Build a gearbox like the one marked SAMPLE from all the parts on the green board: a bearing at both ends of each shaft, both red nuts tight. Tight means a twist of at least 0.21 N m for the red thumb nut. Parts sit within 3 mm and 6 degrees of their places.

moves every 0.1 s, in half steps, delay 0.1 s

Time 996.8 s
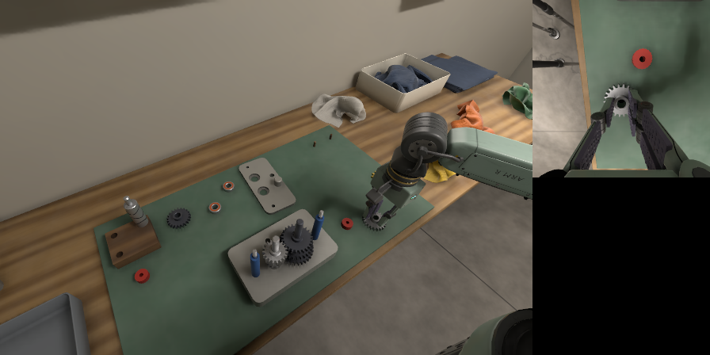C549 R571635342500600500446500584022e648581294

R499470498
R492442496500498500500
R481418491500496500500
R465406486
R449406478500496500500
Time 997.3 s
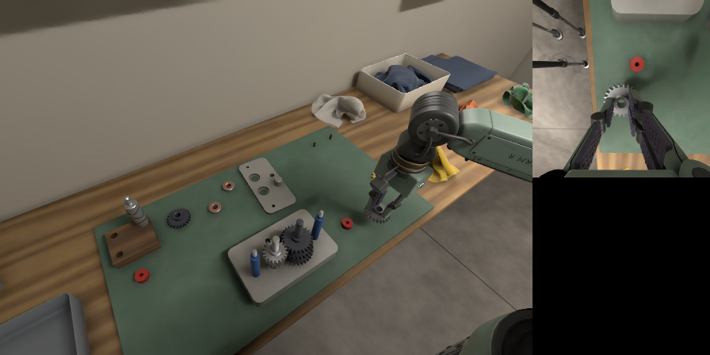C549 R569621340500600500445500583022e646575295

R434418471500496500500
R422424465500496500500
R417438462500496500500
R412448461498496501500e442470560
R406456460498496501500e434476566
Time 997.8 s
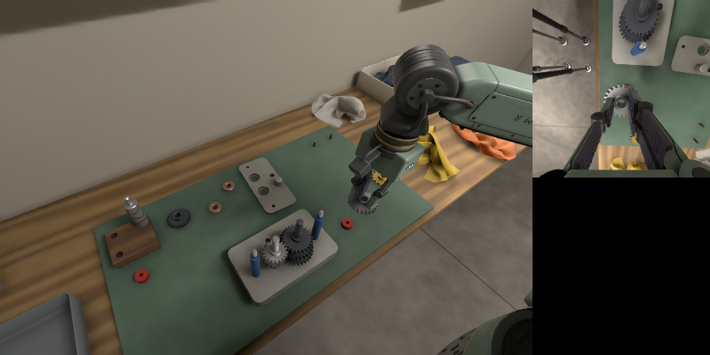C549 R548600330500600500442500581022e632559307

R405466458498494501500e425482570
R401472454e415482567
R400478455500496500500e411478561
R397488454501494502500e402488562
R401498456501494502500e402492555
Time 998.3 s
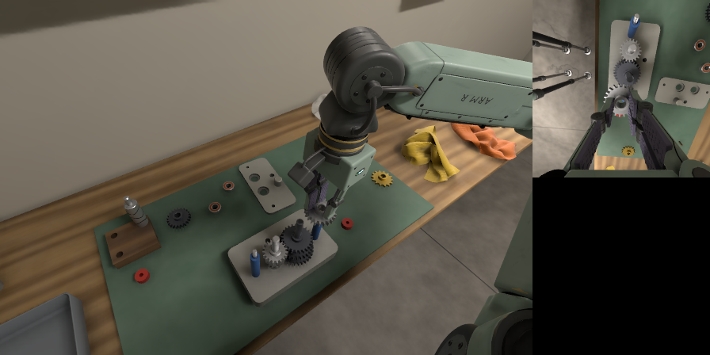C549 R522594319501600500438500578022e609554323

R412512461498496501500e406510554
R426524467e420514544
R455534479e451518528
R482536493e488514511
R501530502
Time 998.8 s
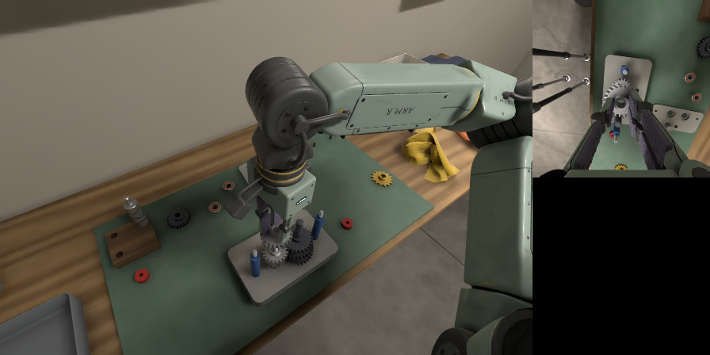C549 R506600311501600500437501577022e592556332

R502520503
R500510500
hold
hold
hold
R501508502
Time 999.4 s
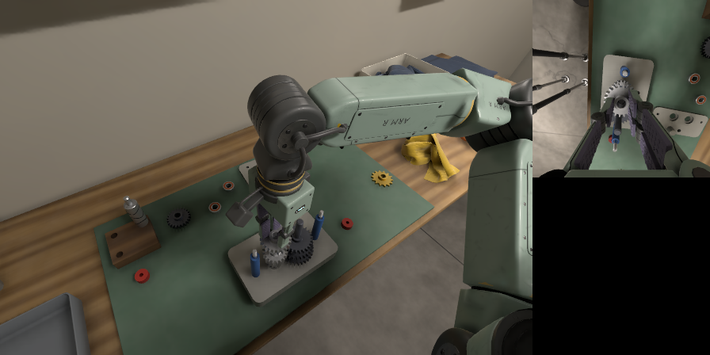C549 R506603312500600500437500577022e593557333

R501520502
R501534502
R500538500
R500534500
R500520500
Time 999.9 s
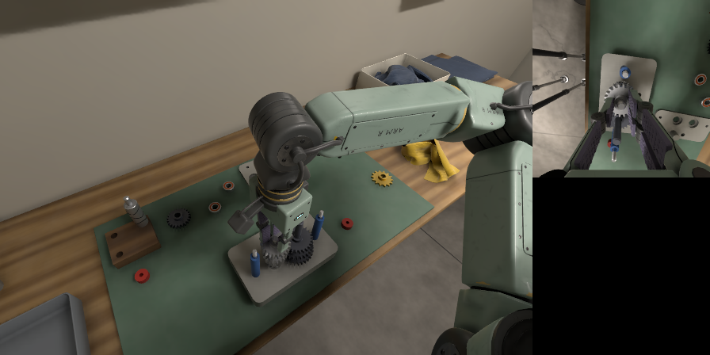C549 R507609312500600500437501577022e593560334

hold
hold
hold
R500500500500500500514
R500500500500500500509
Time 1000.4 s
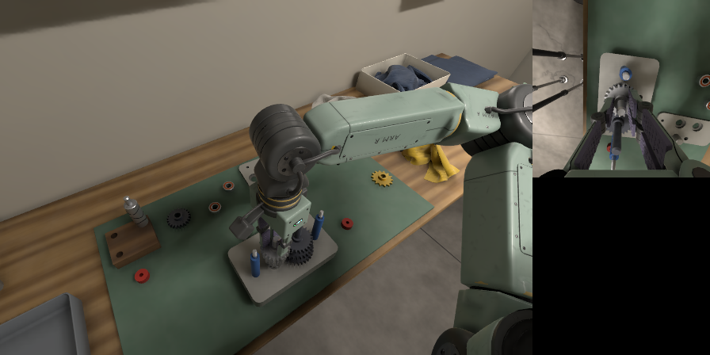C549 R507612312500600500437500577023e594561334

hold
hold
R500496500
R500486500
R498470501
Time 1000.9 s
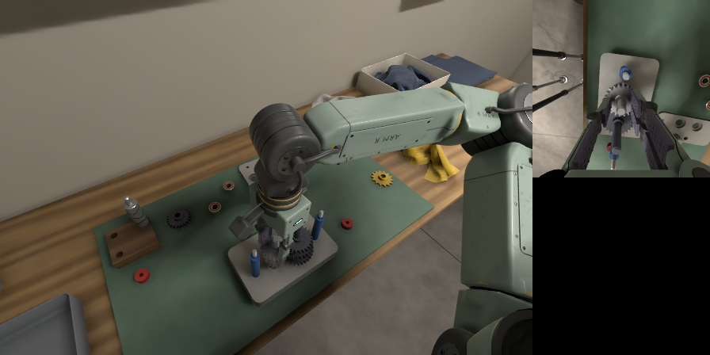C549 R507611312500600500437500577031e594560334

R497452502
R482448509500500500505
R458456521500498500500
R433472537
R417492546
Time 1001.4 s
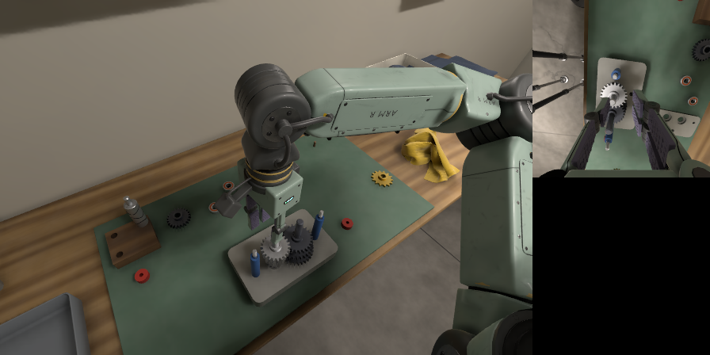C549 R499600316500600499436501577036e585556334

R410508549501498502500
R405518550
R405524550501498502500
R408530548503496500500
R410534549
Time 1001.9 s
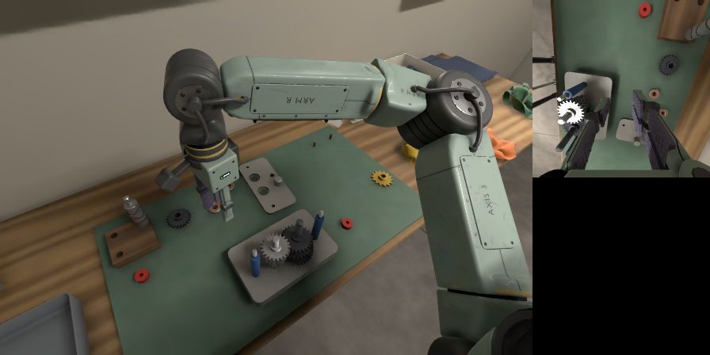C549 R475604328501600499435501576037e563558337

R410540549501496502500
R410546549501496502500
R414550546
R424554541
R434558536
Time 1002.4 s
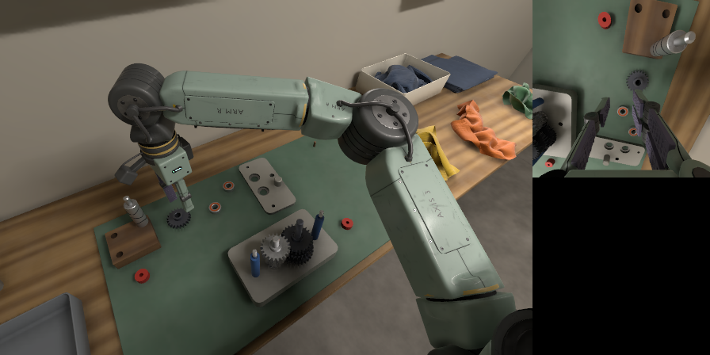C549 R453615340501600499433501574036e541566336

R453558527
R477548512
R494532502
R502516499
R501506502
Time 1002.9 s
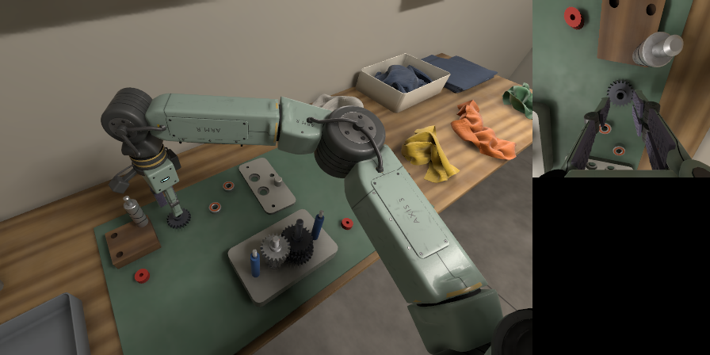C549 R446626343501600500433500574036e536572336

hold
hold
hold
R502508499
R504516499
R504530499
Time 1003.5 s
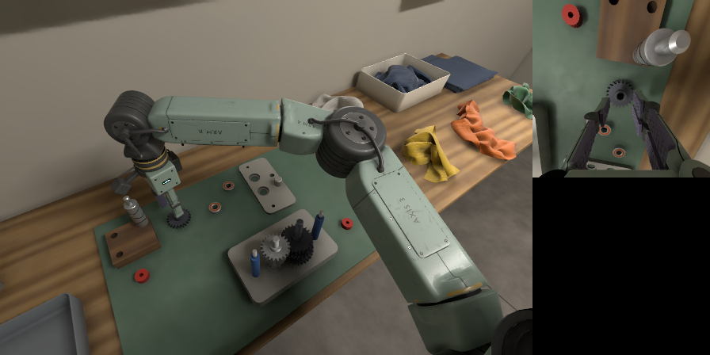C549 R447628343500600500433500574037e537573336

R502538499
R499534498
R500524500500500500492
R501512502
R501506502
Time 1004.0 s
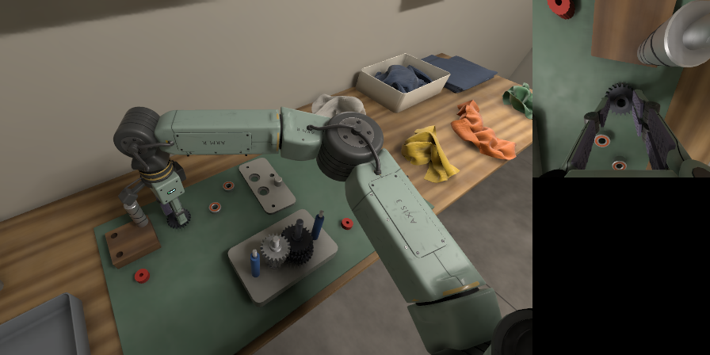C549 R447635343500600500433500574033e537576337

R500504500
hold
hold
R500500500500500500484
hold
hold
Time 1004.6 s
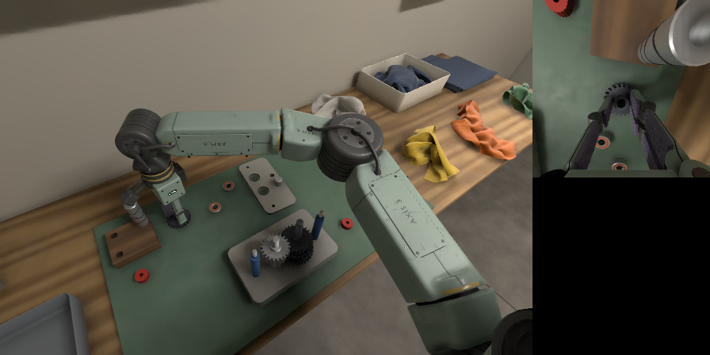C549 R447635343500600500433500574026e537576338

hold
hold
hold
R500496500
R502486499
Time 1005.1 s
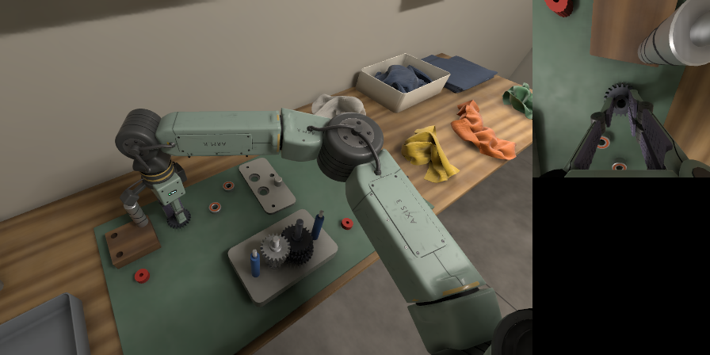C549 R447635343500600500433500574023e537576338

R508472497
R530454490500504500500
R554440482500506500500
R573434474498508501500
R582434470500510500500
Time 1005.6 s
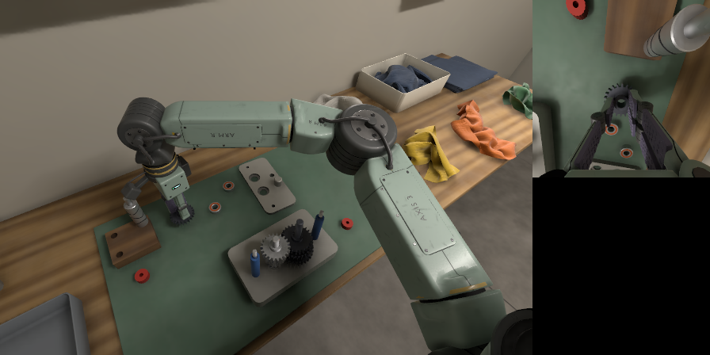C549 R455625341500600501435499576023e547569339

R586438469499510498500
R589440469499510498500
R589444469498510497500
R592444467499512498500
R592448467497512500500
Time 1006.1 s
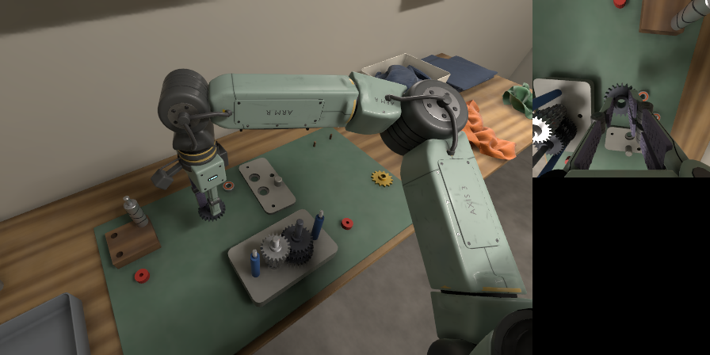C549 R477610333500600501442499581023e569559338

R597450466499512498500e584498493
R597452466499510498500e577510493
R595456467499510498500
R597460466498512497500
R597466466498514497500
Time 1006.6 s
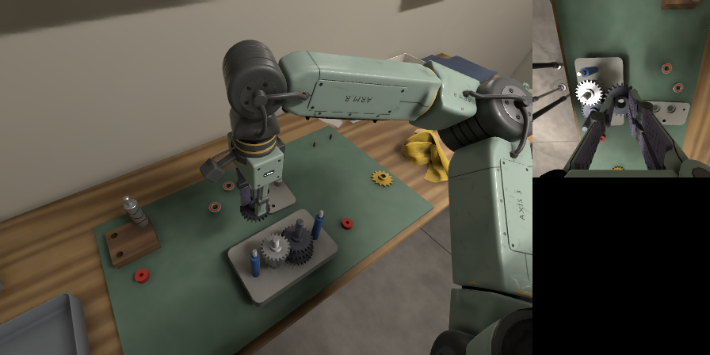C549 R499599326499600501450499586023e587559335

R582482470
R565498477
R538516487
R512526496
R500526500
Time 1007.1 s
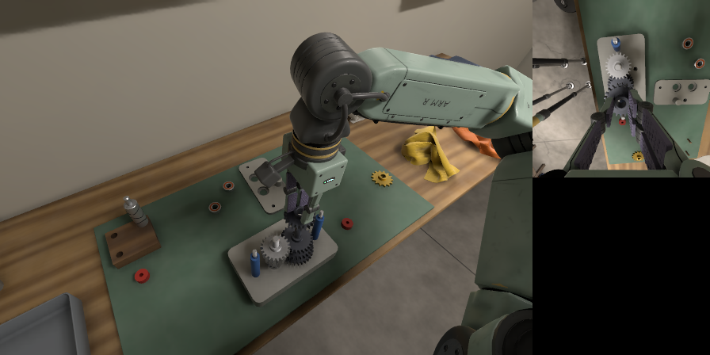C549 R518596319500600500455500589023e604560329

R500520500
hold
R500502500
hold
hold
R500510500500502500500
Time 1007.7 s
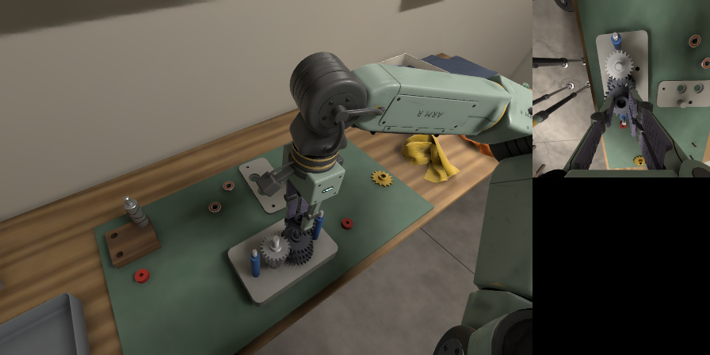C549 R518600319500600500455500589023e605562330

R503522500500504500500
R501536502
R500544500
R500540500
R500526500
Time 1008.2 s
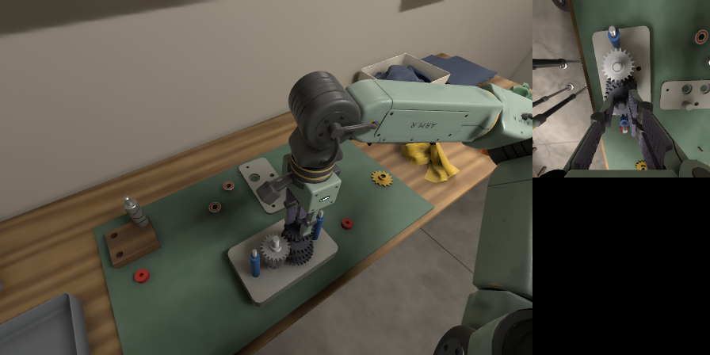C549 R518608319501600500456500590023e606566331

R500516500
R500512500
R500508500
hold
hold
